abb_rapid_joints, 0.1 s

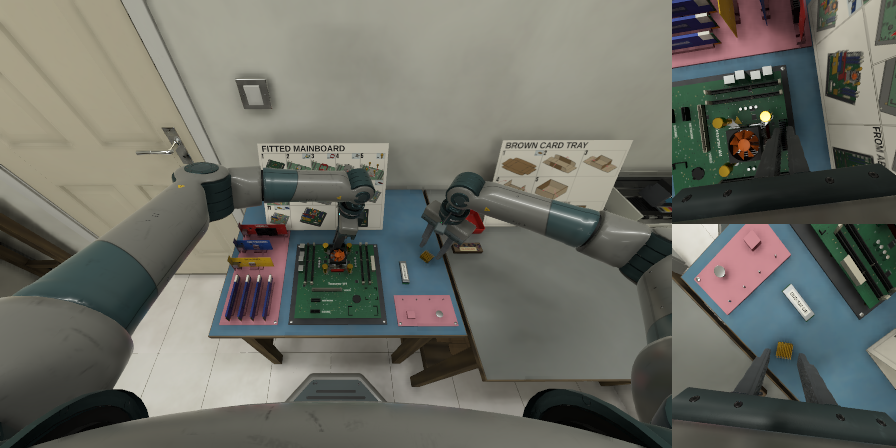R joints 57 52 -77 106 -113 83 102, 547 -308 55, 0 0 -100, 76 65 0, 50. L joints 72 7 -98 82 -110 90 -11, 577 -6 46, 0 20 -98, 100 0 0, 11. Torso joints 804. Base. Head 0 52. Camera 132 -2 721, 61 0 -79, 0 -100 0
T_ROB_R: MoveAbsJ [57.3,51.6,-76.5,105.9,-112.8,83.2,102.4], vmax, fine, tool0;
T_ROB_R: g_MoveTo 49.9;
T_ROB_L: MoveAbsJ [71.6,6.9,-97.5,82.2,-109.6,89.5,-11.1], vmax, fine, tool0;
T_ROB_L: g_MoveTo 10.8;
Set_torso [803.5];
Set_base [0.0,0.0,0.0];
Set_head [-0.1,51.9];

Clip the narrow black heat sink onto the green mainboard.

T_ROB_L: MoveAbsJ [71.0,6.7,-97.9,81.5,-110.1,88.8,-11.3], vmax, fine, tool0;
T_ROB_L: g_MoveTo 0.5;
